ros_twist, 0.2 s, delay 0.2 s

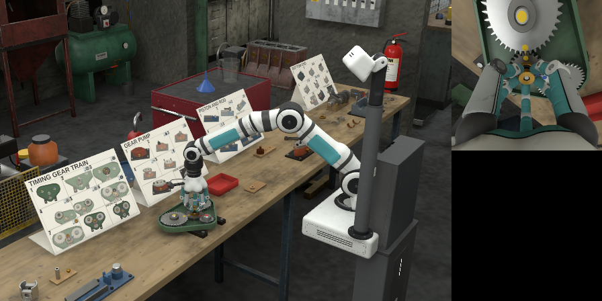R 613 314 75, 0 0 -100, 6 -100 0, 26, tips 0 -22 146, 21 -6 146, 11 18 146, -14 15 146, -20 -6 146. Base. Camera -727 1859 1247, 55 -72 -41, -79 -61 0

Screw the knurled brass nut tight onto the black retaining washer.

twist: {linear: {x: 0.000, y: 0.000, z: 0.000}, angular: {x: 0.00, y: 0.00, z: 0.00}}
gripper: {position: 0.034}
thumb: {thumb_x: 0.000, thumb_y: -0.021, thumb_z: 0.004}
index: {index_x: 0.022, index_y: -0.009, index_z: 0.003}
middle: {middle_x: 0.019, middle_y: 0.024, middle_z: -0.002}
ring: {ring_x: -0.018, ring_y: 0.028, ring_z: -0.001}
little: {little_x: -0.022, little_y: -0.009, little_z: 0.000}
cmd_vel: {linear: {x: 0.000, y: 0.000}, angular: {z: 0.00}}
